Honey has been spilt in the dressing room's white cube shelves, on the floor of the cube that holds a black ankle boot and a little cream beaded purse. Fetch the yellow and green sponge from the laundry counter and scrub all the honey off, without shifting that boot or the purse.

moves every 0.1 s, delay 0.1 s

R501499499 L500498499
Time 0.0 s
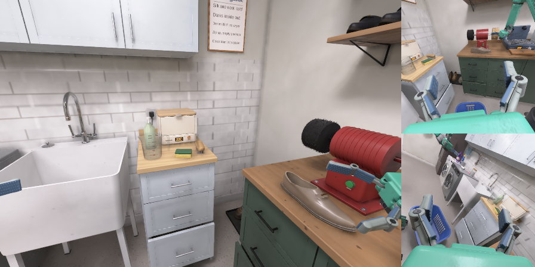C518 R576552324403507522518464592116e599472291 L428544308584507554554486417116e349521203 E482517

L501499499
L503501500498500501500
L507505502495499502500
L511509505491498504500
L514514506488496505500
L516519507485495507500e511475519
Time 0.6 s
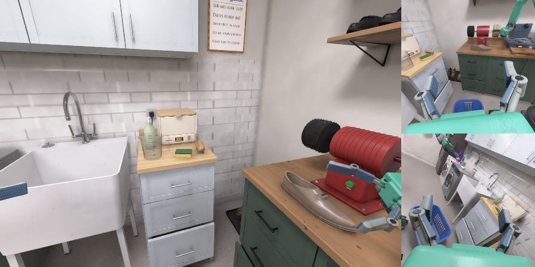C518 R577552324403507522518464592116e599472291 L430546309583513554556482419116e351517205 E482517

L516523507483493508500e515471522
L513525507482491510500e520465523
L510527507482488511500
L507528506483485512500
L501528505485483513500
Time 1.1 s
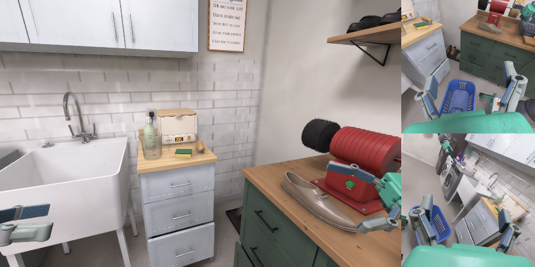C518 R576552324403507522518464592116e599472291 L437559313571543557570469436116e360500216 E482517

L495525504487481513500
L490522504490479513500e542463521
L485518503493479513500e546465519
L481512503497479512500e548467517
L480506502500480511500e548471514
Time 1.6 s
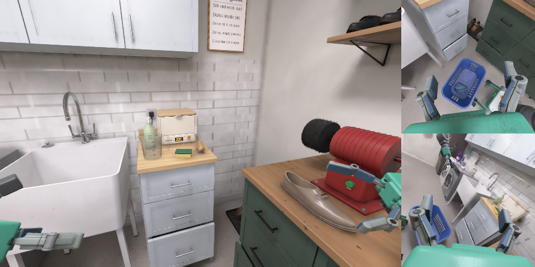C518 R576552324403507522518464592116e599472290 L434573316536568564593478472116e381480227 E482517

L480501501502481510500e547476512
L480498501503483509500e545481510
L481495501504486508500e540485508
L484493500505489507500e534488507
L487493499505491505500e527492506
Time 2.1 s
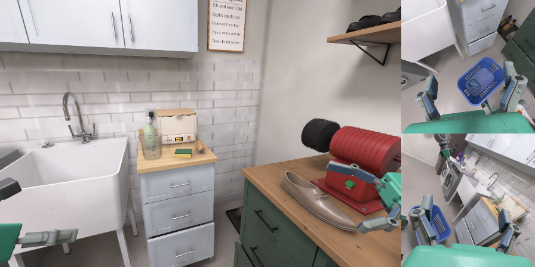C518 R576552324403507522518464592116e599472290 L423574318501569572600495503116e404468232 E482517

L491494499504494503500e520495505
L495496499502496502500e513498503
L497498499e506500502
L499499499e502501502
Le501501502
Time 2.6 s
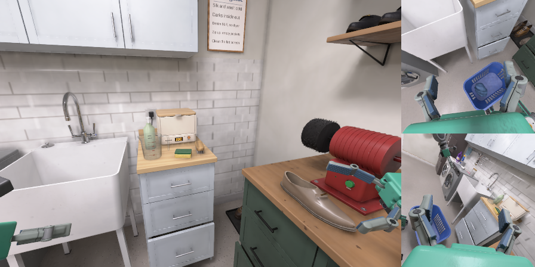C518 R576552324403507522518464592116e598472290 L419572318490565576599500513116e413465233 E482517

hold
hold
hold
L499498498
L499498497
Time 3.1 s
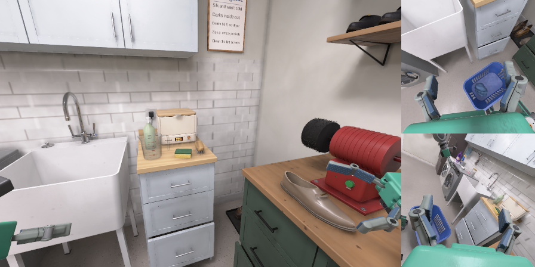C518 R576552324403507522518464592116e598472290 L419572318490565576599500513116e413465233 E482517

hold
hold
hold
B500500502
B499500507
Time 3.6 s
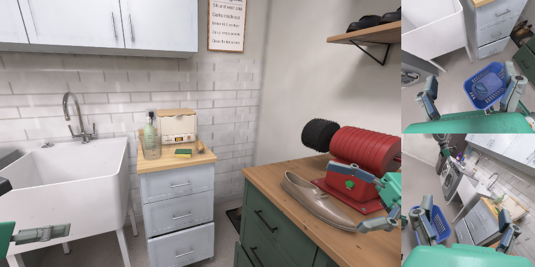C518 R576552324403507522518464592116e598472290 L419572318490565576599500513116e413465232 E482517

B498501516
B496501526
B495502535
B494502543
B493502550
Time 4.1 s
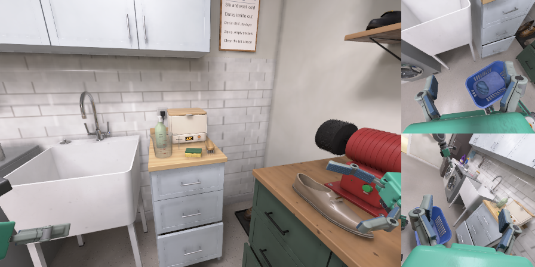C518 R576552324403507522518464592116e598472290 L419572318490565576599500513116e412465232 E482517

B492502558
B491502564
B490502570
B490502574
R499498498 B490503578
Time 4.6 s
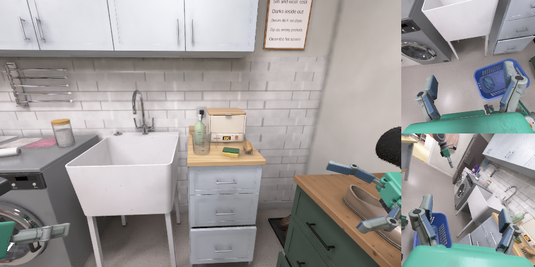C518 R576552324403507522518464592116e598472290 L419572318490565576599500513116e412465232 E482517

B489503581
B488503583
B488503583
B489503582
B489502581
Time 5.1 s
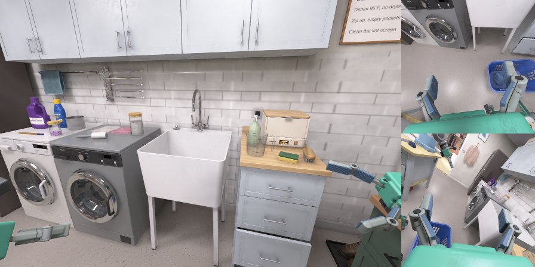C518 R576552324403507522518464592116e598472290 L419572318490565576599500513116e413465232 E482517

B489502579
B490503574
B490503569
B491502564
B492502558
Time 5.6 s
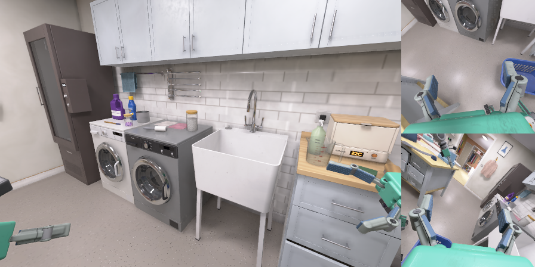C518 R576552324403507522518464592116e598472290 L419572318490565576599500513116e413465232 E482517

B493502550
B494502542
B495501535
B497501526
B498500516
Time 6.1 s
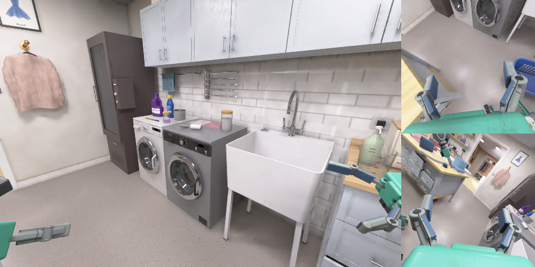C518 R576552324403507522518464592116e599472291 L419572318490565576599500513116e413465233 E482517

hold
hold
hold
hold
hold
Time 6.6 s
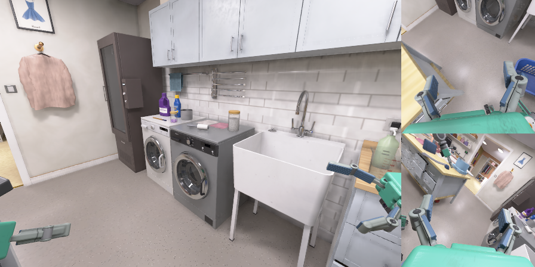C518 R576552324403507522518464592116e598472290 L419572318490565576599500513116e413465233 E482517

hold
hold
R501501501499501499500
R504505506497503496500e502501501
R507510511495504494500e504501500
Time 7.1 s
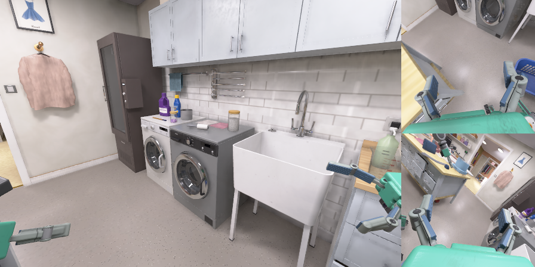C518 R576553324403508523519465592116e598472291 L419572318490565576599500513116e413465232 E482517

R511514516493507492500e504502501
R517519522491510490500e505503501
R522522527489513488500e506503501
R529524532488516487500e507503501
R536524536487520486500e507502500
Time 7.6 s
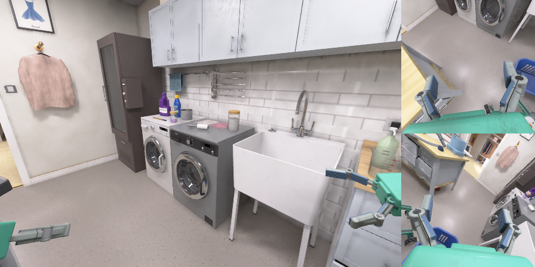C518 R584562335410526534527475593116e601473290 L419572318490565576599500513116e413465232 E482517

R544524539485525486500e507503500
R553523541485529487500e508503500
R560520540486533488500e509504500
R568515538486537489500e509504500
R574510535487540491500e509504500
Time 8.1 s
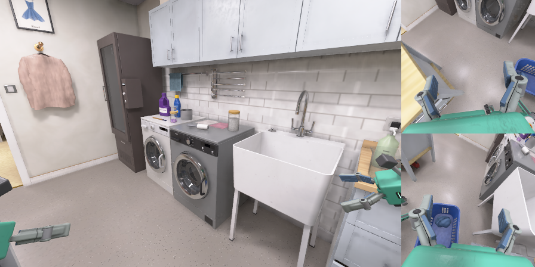C518 R610576356441556558563488576116e606475290 L419572318490565576599500513116e413465232 E482517

R578505529490543493500e510505500
R580500523493545495500e510505500
R580495515495545497500e509505500
R578491508497546498500e509506500
R574488501499545499500e509505500
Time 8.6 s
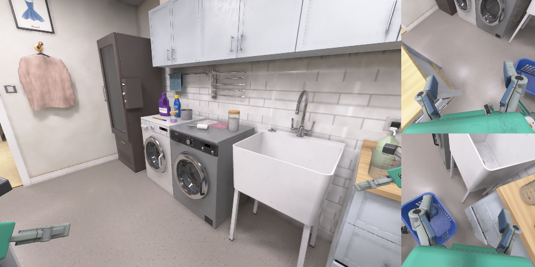C518 R651579371498572569599491513116e612478290 L419572318490565576599500513116e412465232 E482517

R568485494502544500500e510505500
R561484489503541500500e509505500
R553484485504538500500e508506501
R546483483505535499500e507506501
R538485482505531500500e506505502
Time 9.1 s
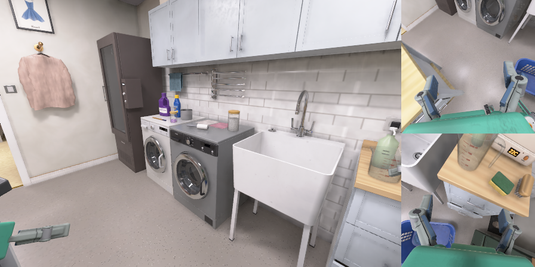C518 R685573368546571553580492440116e616480289 L419572318490565576599500513116e412465232 E482517

R530487483505526500500e503505504
R523489485504521499500e502504504
R516491487503517499500e503504503
R510493490503511499500
R505496494502506500500
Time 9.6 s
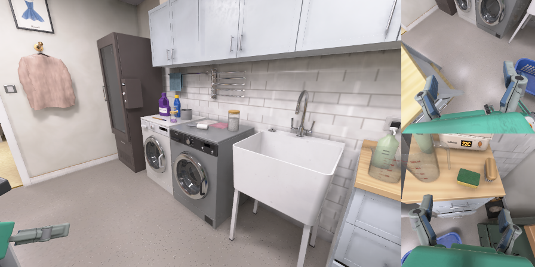C518 R701568360566568533546499411116e619482289 L419572318490565576599500513116e412465232 E482517

hold
hold
hold
hold
R499497499
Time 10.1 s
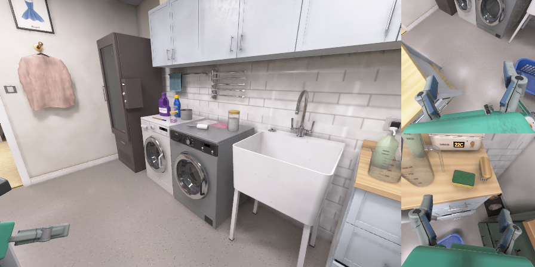C518 R702567359568567531541500409116e619482289 L419572318490565576599500513116e412465232 E482517

R498496498
R498496498
hold
hold
hold
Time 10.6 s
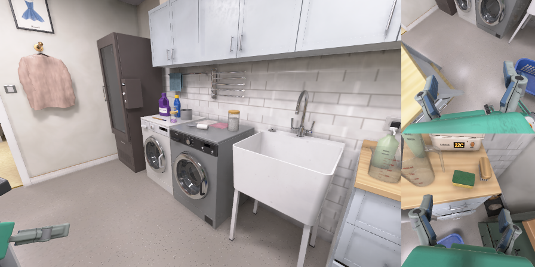C518 R702567358568567531541500409116e619481289 L419572318490565576599500513116e412465232 E482517

R503501500
R507504503500500499489e502510512
R513511509500499498500e504517519
R519516514501498498500e511525520
R526522518502498498500e519533520
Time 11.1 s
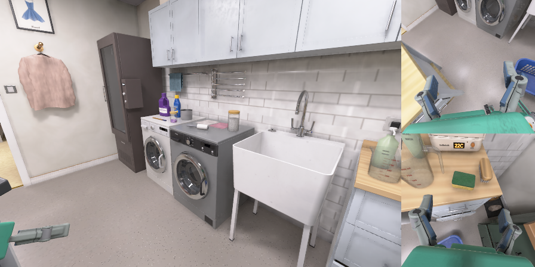C518 R705569361568566531541500409116e620485293 L419572318490565576599500513116e412465232 E482517

R529524519502498497500e522538519
R528522518502499497500e521538516
R523517516501499497500
R515510511501499498500
R509506506501499498500
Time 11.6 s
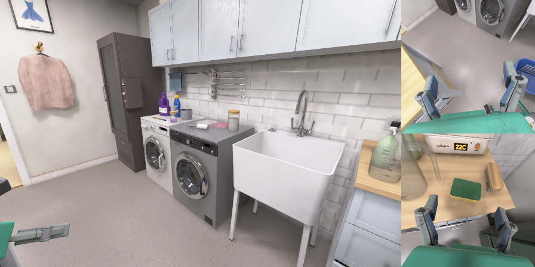C518 R719582371570563533543499410105e630502300 L419572318490565576599500513116e412465232 E482517

hold
hold
hold
R499498498
R500499499500500500496
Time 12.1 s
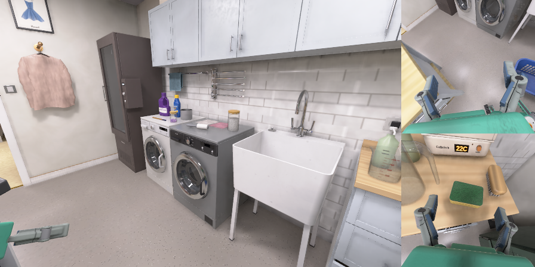C518 R722584372571562534544499410105e631506302 L418572317490565576599500513116e411465232 E482517

R502501500
R505504502
R509509505501500500500
R513514508
R516517509
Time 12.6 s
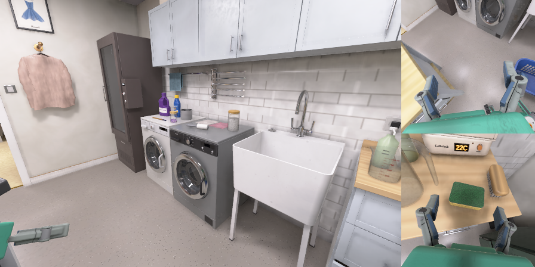C518 R724587374571562534544500410101e635511301 L418572317490565576599500513116e412465232 E482517

R517517508
R515514506
R512512505
R508510504
R507507502
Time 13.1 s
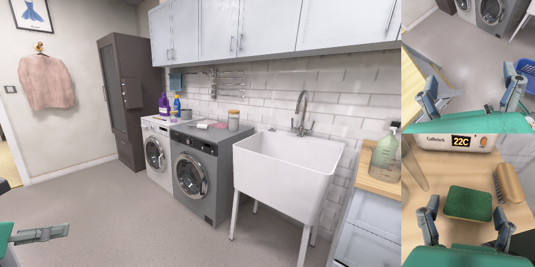C518 R733596379571562534544500410101e642528301 L418572317490565576599500513116e411465232 E482517

R504504500
R502502499
R499499499
hold
hold
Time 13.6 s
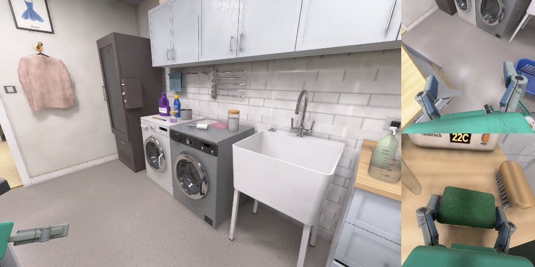C518 R736600380571562535544500410101e643536302 L418572317490565576599500513116e411465232 E482517

R497497498501500500469
hold
R498497497
hold
hold
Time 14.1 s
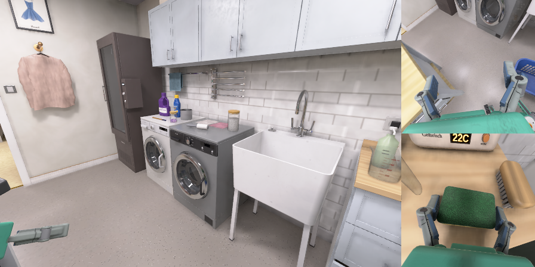C518 R736600381571561535544501410094e644536302 L418572317490565576599500513116e411465232 E482517

hold
hold
R497495497
R495489496
R490482494
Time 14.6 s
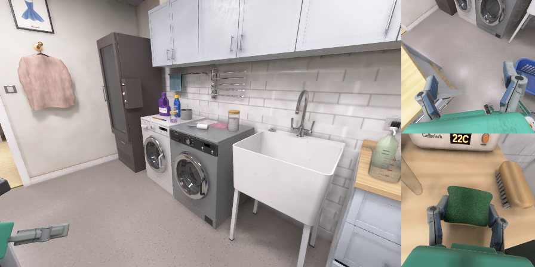C518 R736599380571561535544501410072e644535302 L418572317490565576599500513116e411465232 E482517

R483475492
R473472487
R465472482e474446503
R462472478499500500500e464447507
R460473478e458453510
